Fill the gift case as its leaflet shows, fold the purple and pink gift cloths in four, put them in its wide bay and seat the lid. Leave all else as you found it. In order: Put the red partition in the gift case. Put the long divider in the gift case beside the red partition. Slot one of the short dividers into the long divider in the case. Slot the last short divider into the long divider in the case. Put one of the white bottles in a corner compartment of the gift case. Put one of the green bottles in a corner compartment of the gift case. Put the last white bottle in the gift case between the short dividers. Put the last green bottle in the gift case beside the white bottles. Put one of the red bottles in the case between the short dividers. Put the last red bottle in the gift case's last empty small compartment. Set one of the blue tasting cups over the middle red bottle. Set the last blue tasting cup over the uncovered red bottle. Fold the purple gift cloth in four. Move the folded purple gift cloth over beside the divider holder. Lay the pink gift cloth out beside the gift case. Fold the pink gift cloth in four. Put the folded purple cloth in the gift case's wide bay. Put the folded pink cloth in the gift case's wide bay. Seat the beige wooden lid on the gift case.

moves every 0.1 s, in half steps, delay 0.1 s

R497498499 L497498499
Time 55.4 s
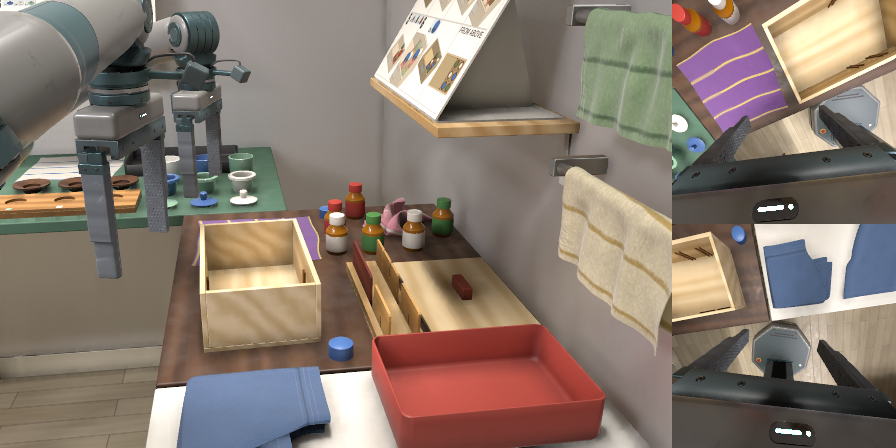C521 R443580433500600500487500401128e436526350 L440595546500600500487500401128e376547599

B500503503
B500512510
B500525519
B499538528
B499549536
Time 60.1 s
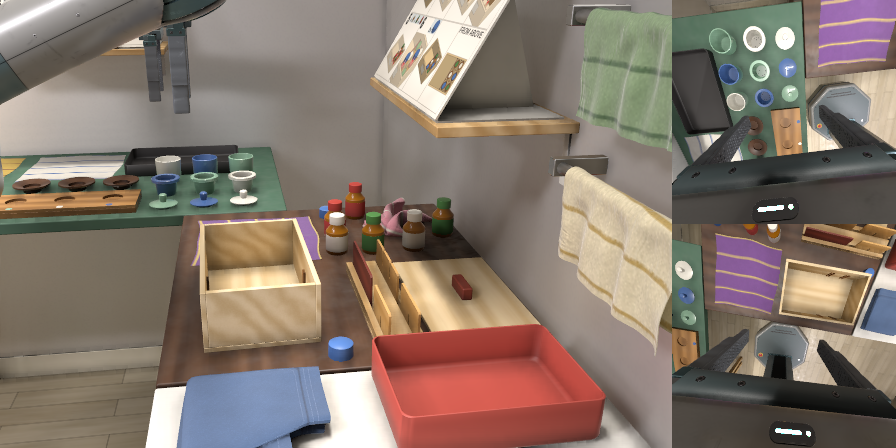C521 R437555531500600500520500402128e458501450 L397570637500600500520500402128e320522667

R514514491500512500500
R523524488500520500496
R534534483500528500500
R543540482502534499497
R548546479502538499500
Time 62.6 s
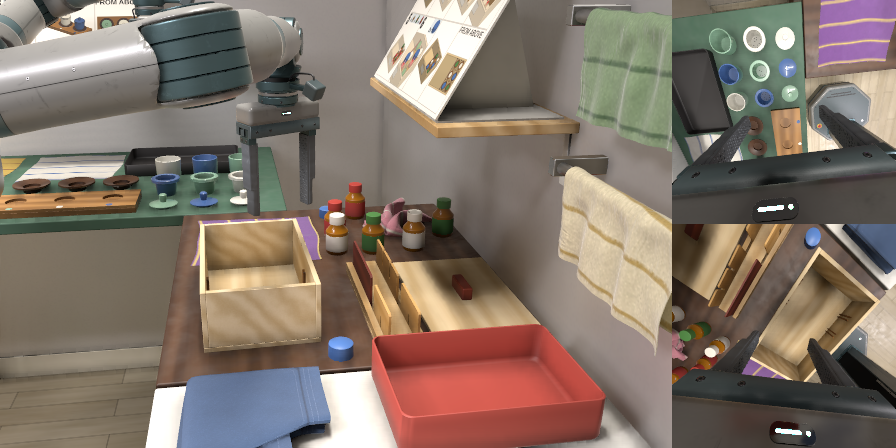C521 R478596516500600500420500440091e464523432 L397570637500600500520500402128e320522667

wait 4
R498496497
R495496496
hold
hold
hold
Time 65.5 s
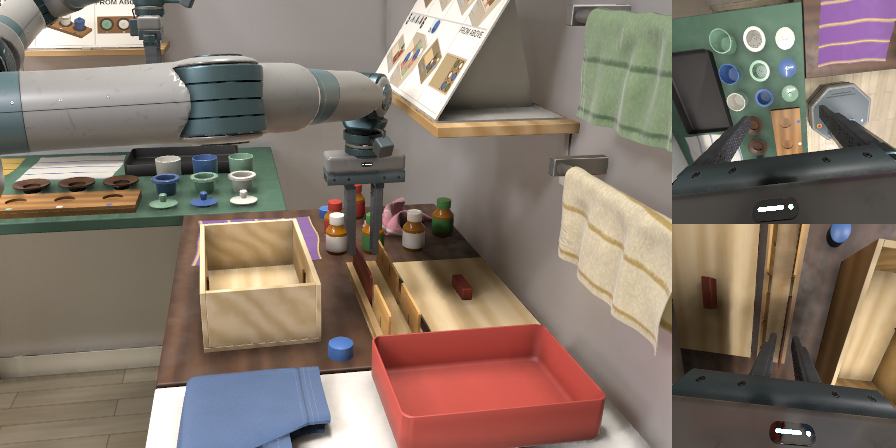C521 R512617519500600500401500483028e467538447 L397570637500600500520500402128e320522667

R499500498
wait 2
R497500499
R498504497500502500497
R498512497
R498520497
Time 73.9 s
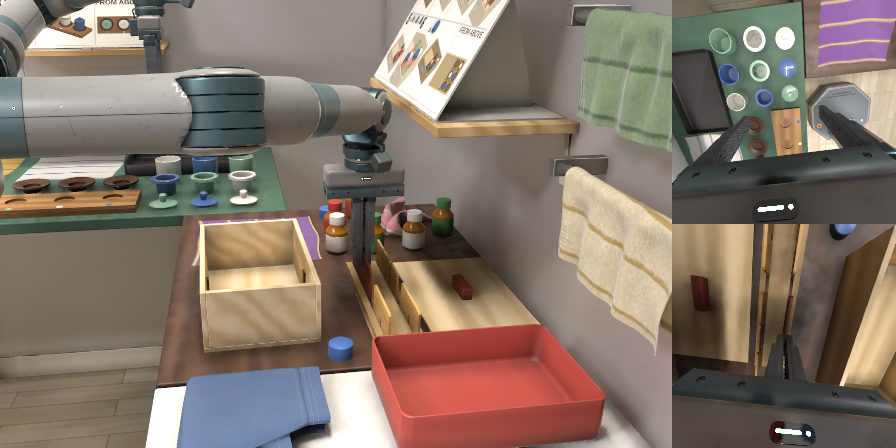C521 R512621519500600500401500484004e467541447 L397570637500600500520500402128e320522667

R480448491
R466440488
R457434484498498501500
R453428482498494501500
R451426479498492501500
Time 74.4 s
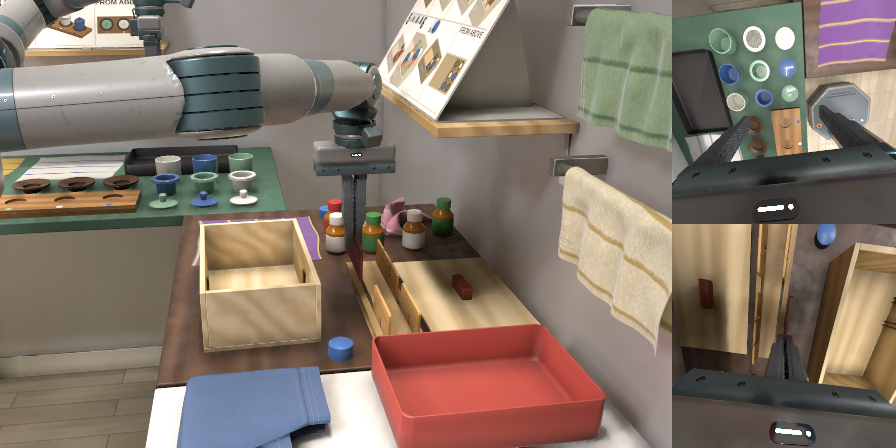C521 R507611518500600500401500484004e466535443 L397570637500600500520500402128e320522667

R453430478500486500500
R455438477501480502500
R460452478501472502500e494470471
R464468480499466503500
R467482481498462501500
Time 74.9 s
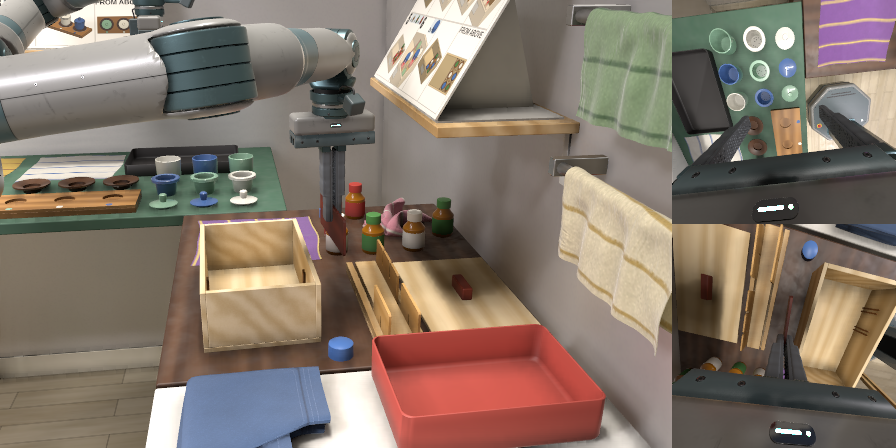C521 R499599514500600500404500472004e465527436 L397570637500600500520500402128e320522667

R466492484498458501500
R469496484500458500500
R470498483500456500500
R470498483501456502500
R469498484501456502500
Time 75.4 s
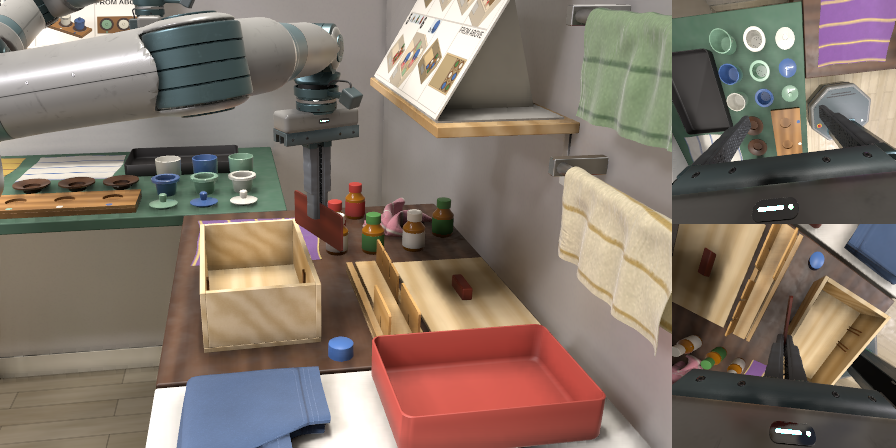C521 R493597511500600500416500446004e464525431 L397570637500600500520500402128e320522667

R469498484501456502500
R470498483500456500500
R470498483500456500500
R470498483500456500500
R470498483498458501500
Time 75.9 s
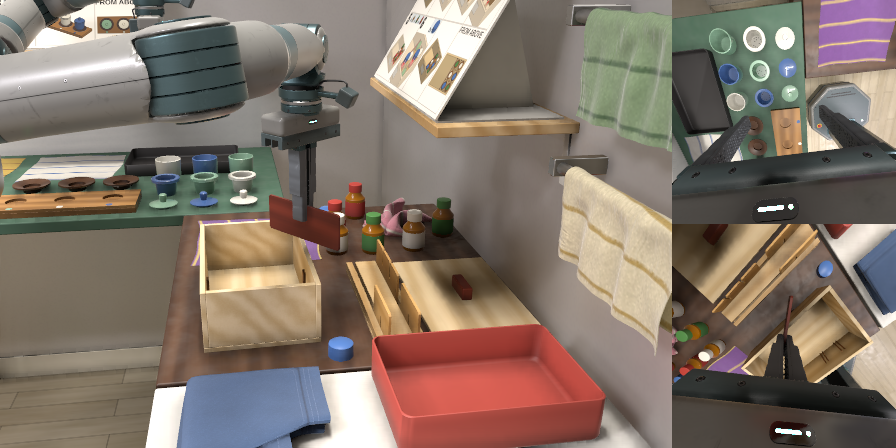C521 R487597508500600500436500423004e464526426 L397570637500600500520500402128e320522667

R469498484498458501500
R469498484500456500500
R469498484501456502500e497500483
R470498483501456502500
R470498483501456502500
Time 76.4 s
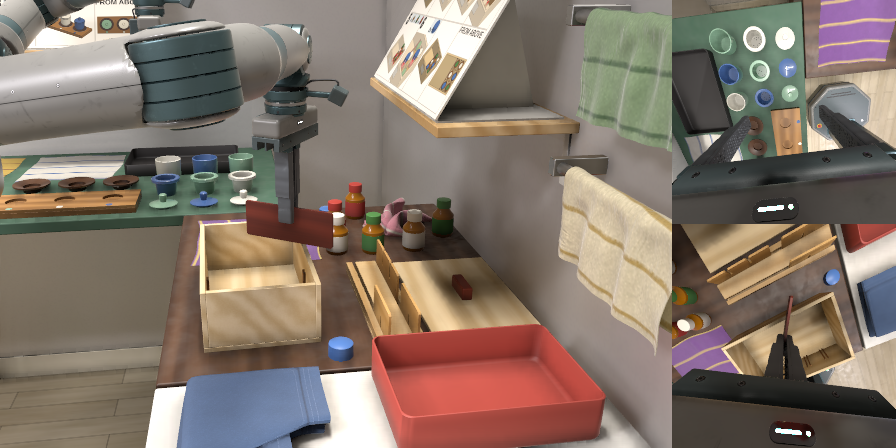C521 R481597506500600500462500408004e463527423 L397570637500600500520500402128e320522667

R470500483500456500500
R470500483500456500500
R470500483500456500500
R470498483500458500500
R469502484500460500500
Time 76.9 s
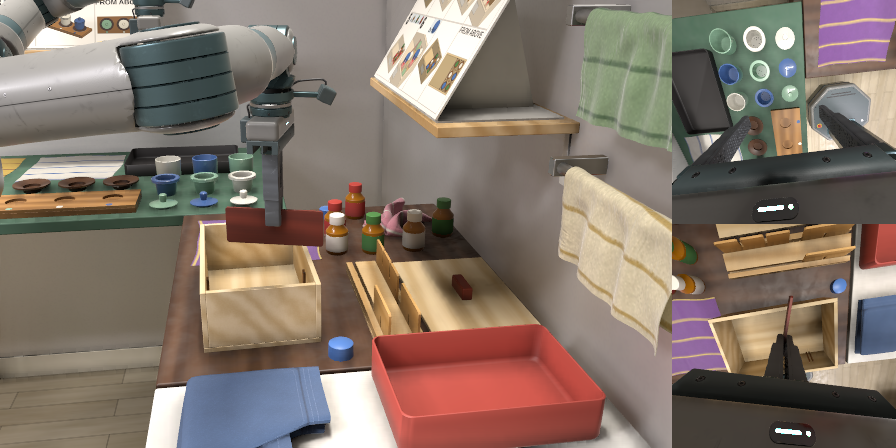C521 R476597503500600500491500400004e462527419 L397570637500600500520500402128e320522667

R467504485500462500500
R468510487500466500500
R471512488500472500500
R477512491500480500500
R483510492501486502500
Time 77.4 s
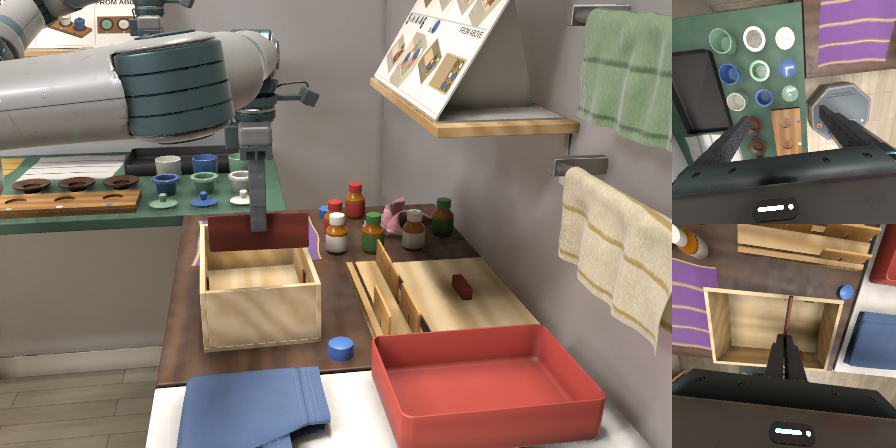C521 R470599500500600500515500401004e462529416 L397570637500600500520500402128e320522667

hold
hold
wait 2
R499500498
R498504497499500498500
R498510497
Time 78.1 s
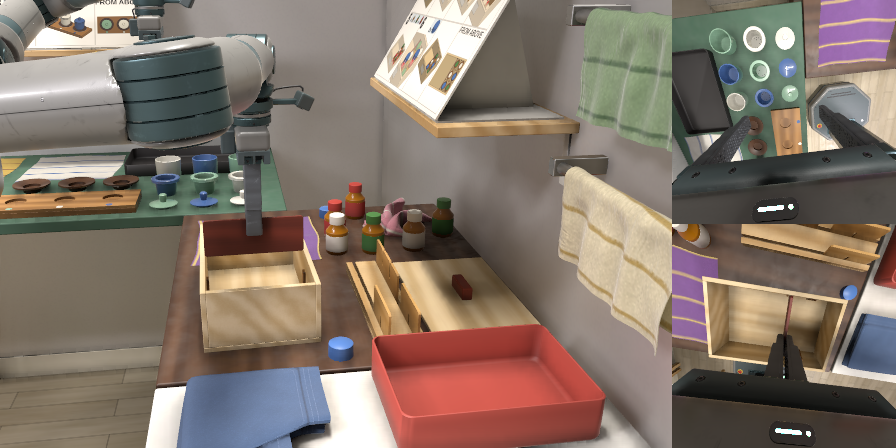C521 R468600500499600500520500402004e461530415 L397570637500600500520500402128e320522667

R498512497e501502502
R499514498e501502502
R499514498
R499514498
R499514498
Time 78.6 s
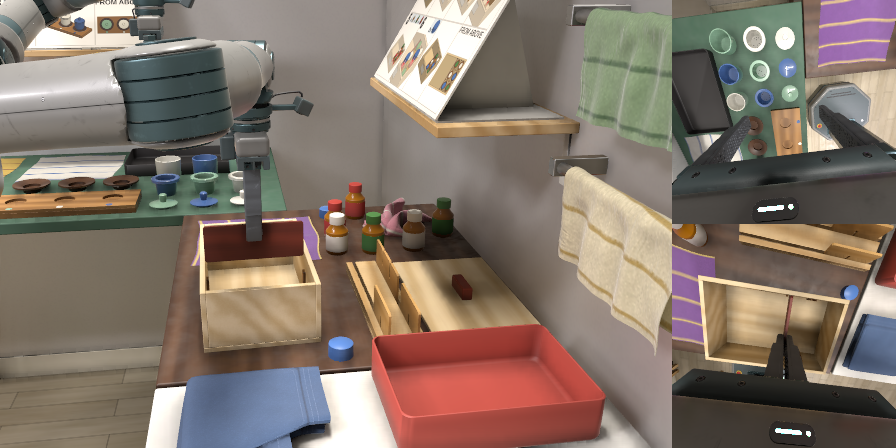C521 R468603500500600500520500402004e461530415 L397570637500600500520500402128e320522667

R499514498
R499514498
R499514498
R498514497
R498514497
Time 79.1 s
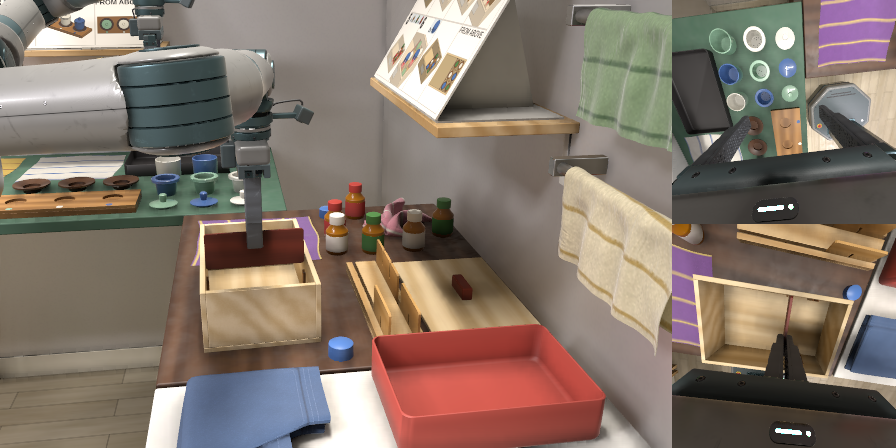C521 R468606500500600500520500402004e462532415 L397570637500600500520500402128e320522667

R498514497
R499514498
R499514498
R499514498
R499514498
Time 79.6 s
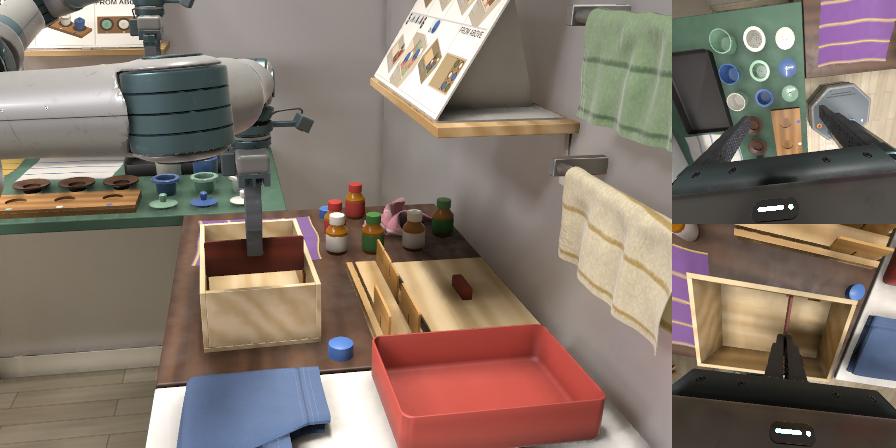C521 R468609500500600500520500402004e462534415 L397570637500600500520500402128e320522667

R499514498
R499514498
R499514498
R498514497
R498516497
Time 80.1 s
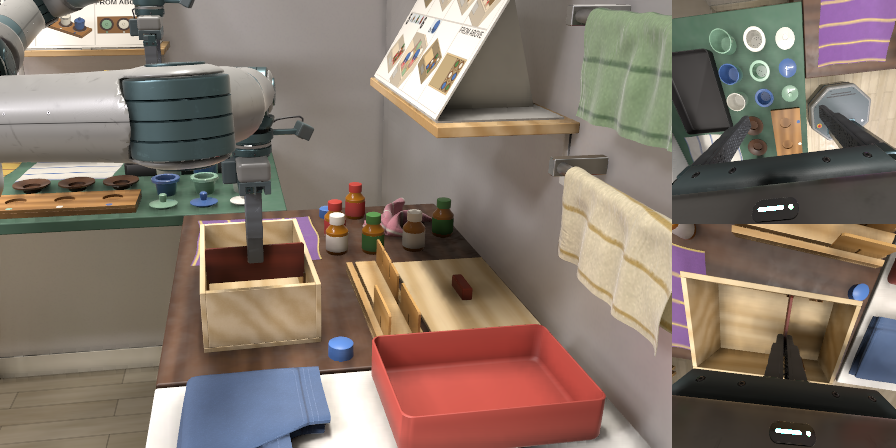C521 R468612500500600500520500402004e462536415 L397570637500600500520500402128e320522667

R498516497
R499514498
R499514498
R499514498
R499514498
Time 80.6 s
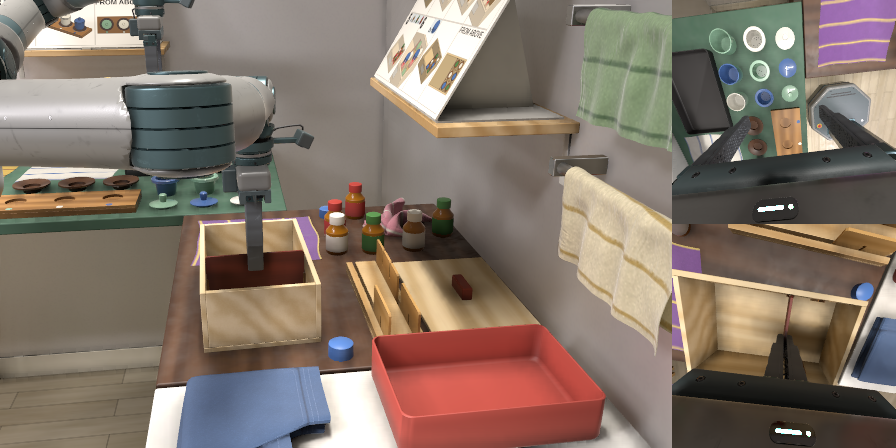C521 R468615500500600500520500402004e462538415 L397570637500600500520500402128e320522667

R499514498
R499514498
R499514498
R499514498
R499514498
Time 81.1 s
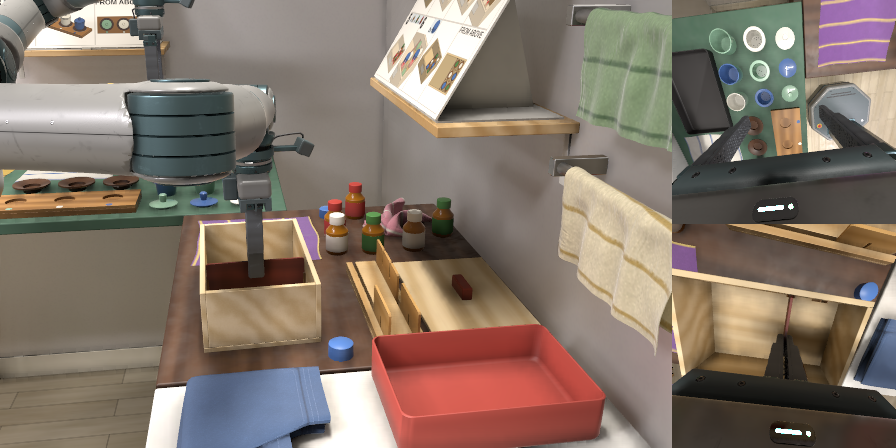C521 R468619500500600500520500402004e463540416 L397570637500600500520500402128e320522667

R498514497
R498514497
R498514497
R499514498
R499514498
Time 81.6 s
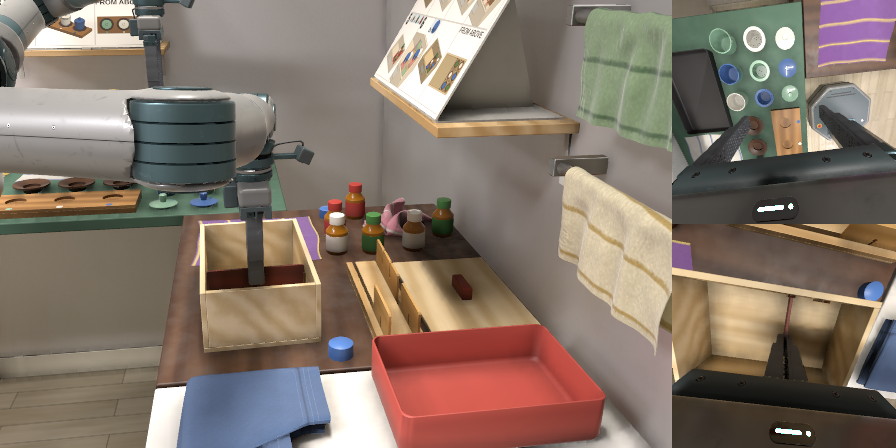C521 R468622500500600500520500402004e463542416 L397570637500600500520500402128e320522667

R499514498
R499514498
R499514498
R499512498
R499498498
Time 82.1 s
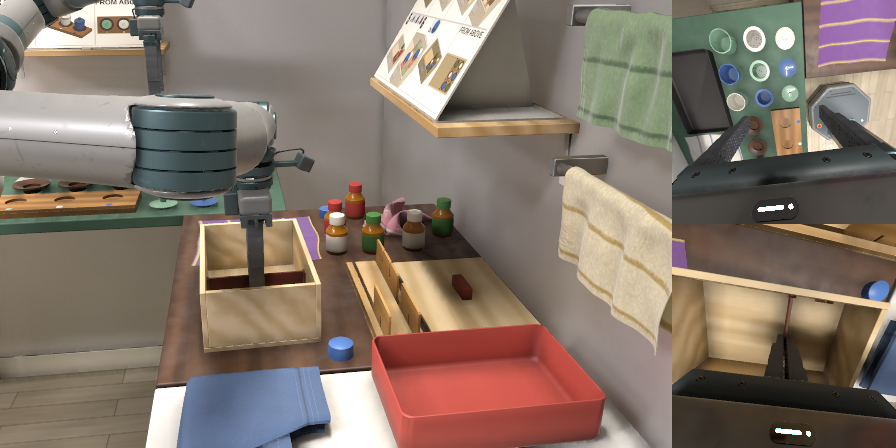C521 R468624500500600500520500402004e463544416 L397570637500600500520500402128e320522667

hold
hold
hold
hold
hold
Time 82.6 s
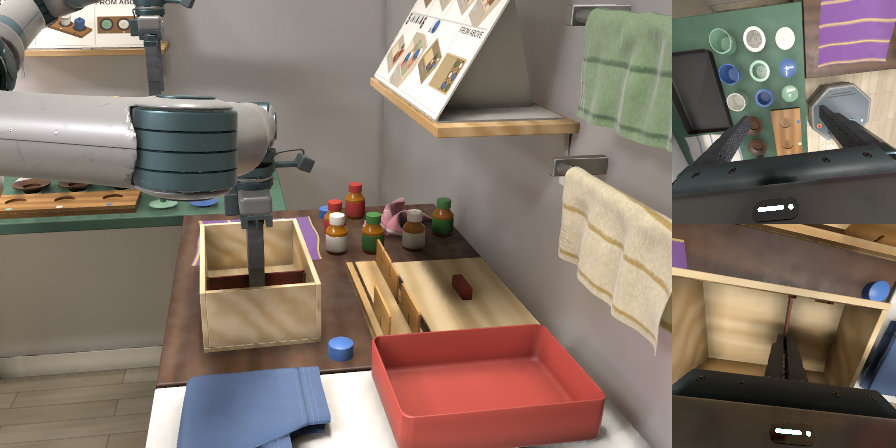C521 R469625500500600500520500402004e463544416 L397570637500600500520500402128e320522667

R499498498500500500503
hold
R499498498500500500509
hold
R496496498502500499508
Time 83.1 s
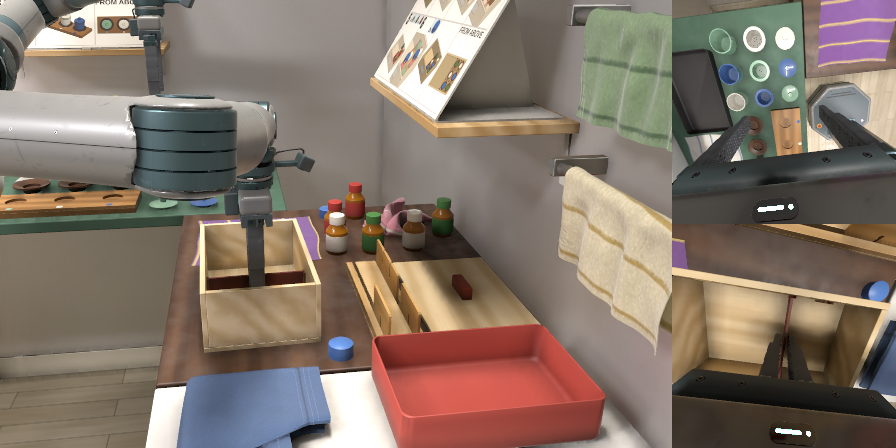C521 R469624500500600500520500402013e463544416 L397570637500600500520500402128e320522667

R496490498
R498478497500500500503
R499458498
R499440498
R497426499
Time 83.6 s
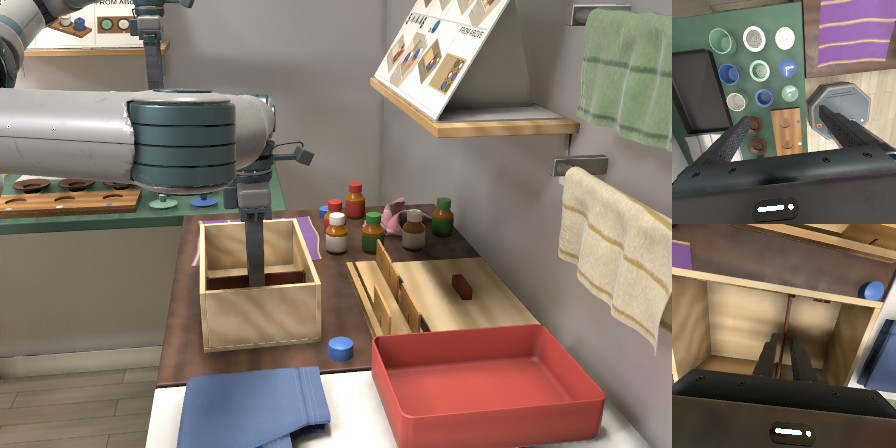C521 R468621500500600500520500402024e463542416 L397570637500600500520500402128e320522667

R499424498
R498434497
R498452497500500500503
R499472498
hold
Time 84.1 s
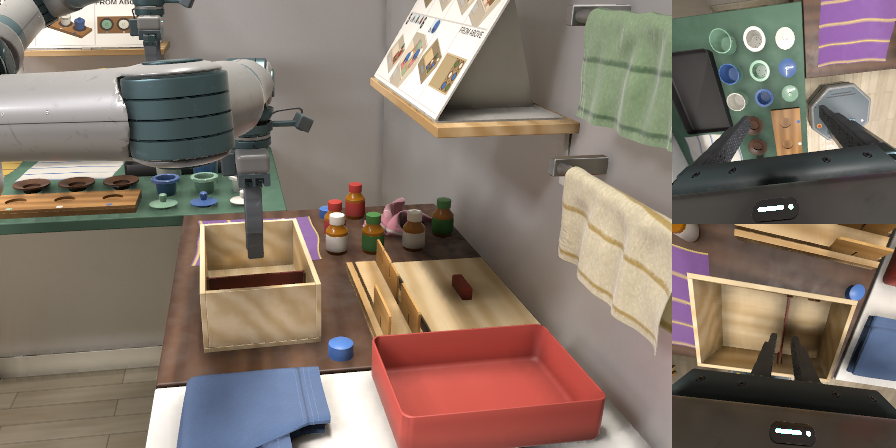C521 R468608500500600500520500402027e462535415 L397570637500600500520500402128e320522667

R499494498
hold
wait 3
R501498497501502502500
R503498498502506503500
R509498499504514507500
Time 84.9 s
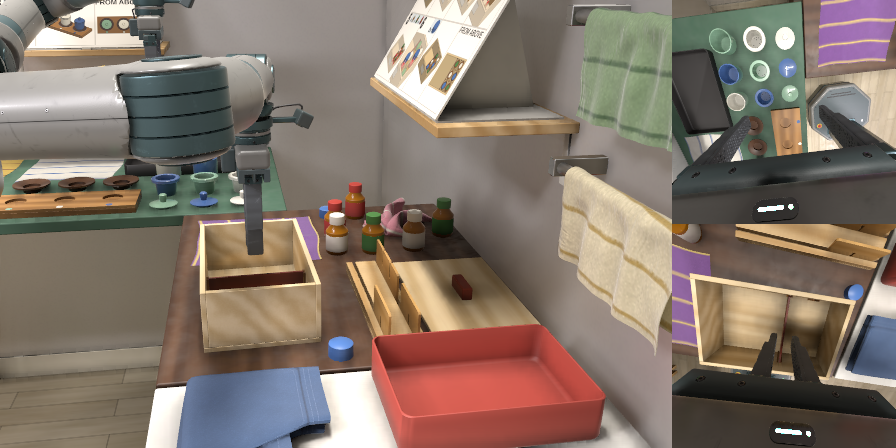C521 R468607500500600500520500402027e462534415 L397570637500600500520500402128e320522667

R513498501506520510500
R518498503509528514500
R521498503510532515500
R524498504511536517500
R524498504511536517500e497512488
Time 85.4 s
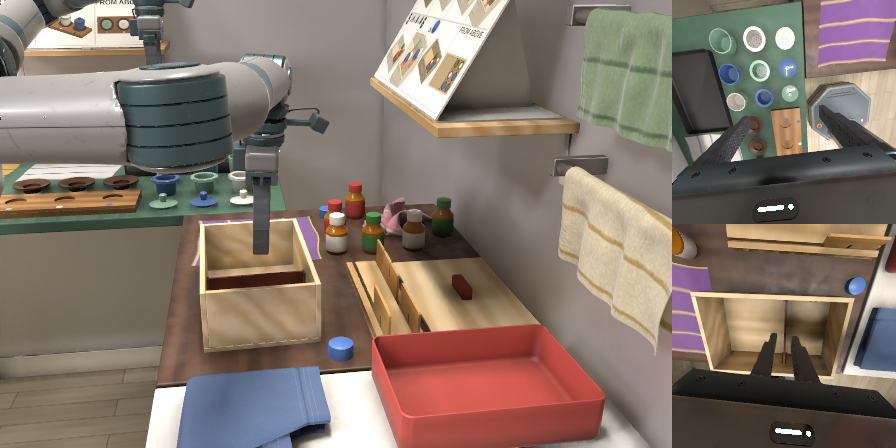C521 R471607500493600504506505400027e462536414 L397570637500600500520500402128e320522667

R525496503512536519500
R527496505512536519500
R527496505510536520500
R527496505509536518500
R527496505509538518500
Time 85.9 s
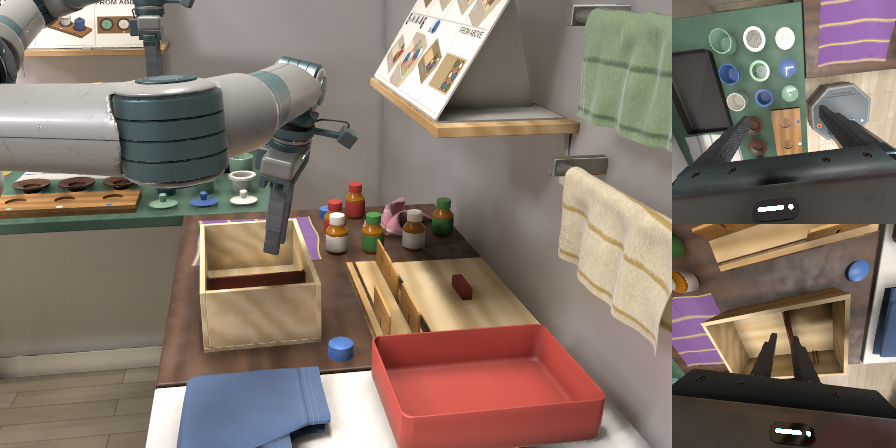C521 R477607502483597514480511403027e461539411 L397570637500600500520500402128e320522667

R527496505511538517500
R527494505512538519500
R528494506512536519500
R528494506512536519500
R528496506511536517500
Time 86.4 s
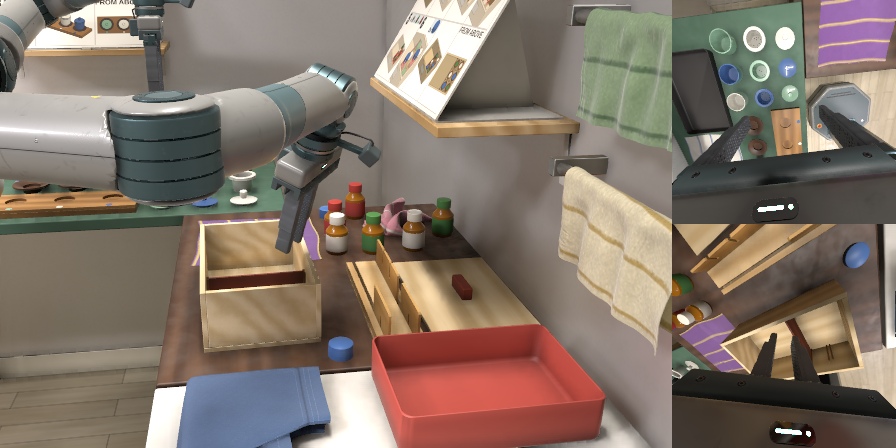C521 R482606503476593526454513412027e460543409 L397570637500600500520500402128e320522667

R529496505511536517500
R529496505512536519500
R529494505512536519500
R530494507510538520500e497510492
R530494507510538520500
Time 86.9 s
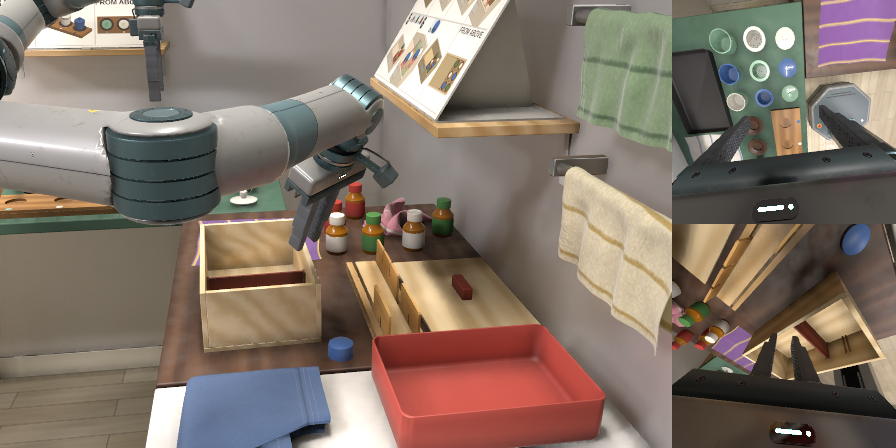C521 R488605504472587540433512427027e460547407 L397570637500600500520500402128e320522667

R530494507509538518500
R532492506511536517500
R532494506511536517500
R534498505511536517500
R539500506512536516500
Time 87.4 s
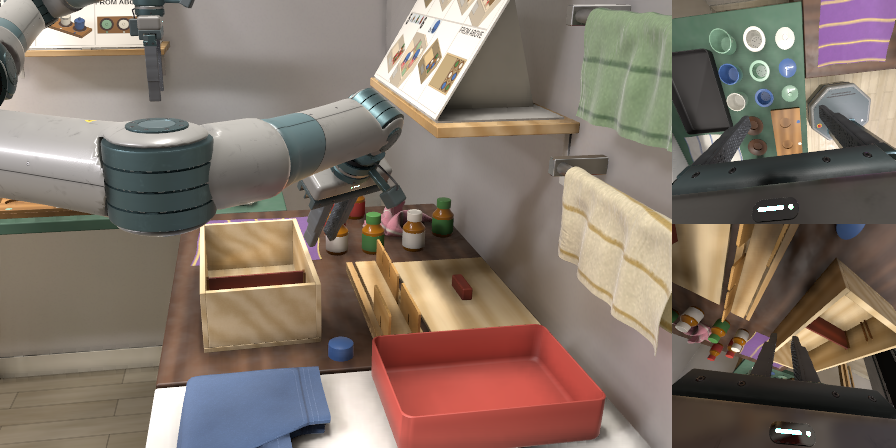C521 R495604506473581552415506447027e459549405 L397570637500600500520500402128e320522666

R548508508511534514500
R556516510511532510500
R567526512509528506500
R572532514509528504500
R576534516508526502500
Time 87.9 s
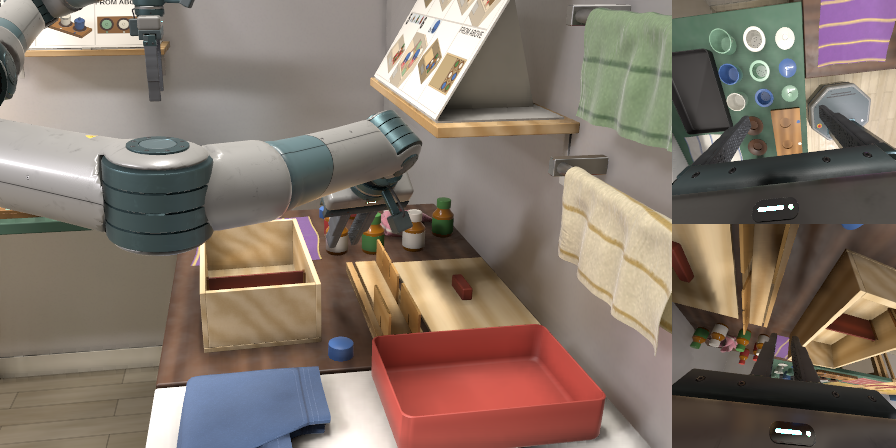C521 R504607508479574563405501468027e459553405 L397570637500600500520500402128e320522666

R573534515508522502500
R567528517506518501500
R558524518504514500500
R547516518
R536510515e509506544
